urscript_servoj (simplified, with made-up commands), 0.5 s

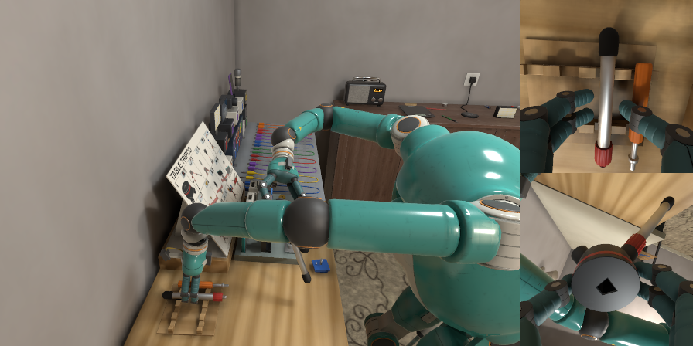R joints 85 68 -57 116 -55 38 22, 448 8 253, -2 90 -44, -90 -20 -38, 56, tips 0 -39 145, 12 35 146, -12 34 146. L joints 114 29 -112 47 -65 62 -51, 670 105 40, 11 2 -99, 4 -100 -1, 26, tips 0 22 145, 12 -21 147, -12 -21 146. Torso joints 415. Base. Camera 453 751 747, 6 -88 -47, -100 -8 1
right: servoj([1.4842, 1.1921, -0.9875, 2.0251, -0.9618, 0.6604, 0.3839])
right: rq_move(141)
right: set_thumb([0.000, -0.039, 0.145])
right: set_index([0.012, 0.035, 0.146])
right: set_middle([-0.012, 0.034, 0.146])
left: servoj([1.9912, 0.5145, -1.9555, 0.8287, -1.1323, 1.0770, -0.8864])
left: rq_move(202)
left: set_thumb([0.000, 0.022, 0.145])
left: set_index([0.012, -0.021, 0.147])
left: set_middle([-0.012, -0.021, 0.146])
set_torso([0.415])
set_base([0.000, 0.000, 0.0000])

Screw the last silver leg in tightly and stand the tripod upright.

right: servoj([1.3565, 1.1302, -0.8065, 2.0481, -1.1410, 0.7395, -0.4728])
right: rq_move(172)
right: set_thumb([0.000, 0.000, 0.132])
right: set_index([0.012, 0.004, 0.136])
right: set_middle([-0.012, 0.003, 0.136])
left: servoj([1.9693, 0.5008, -1.9561, 0.8077, -1.1403, 1.0569, -0.8905])
left: rq_move(200)
left: set_index([0.012, -0.021, 0.146])
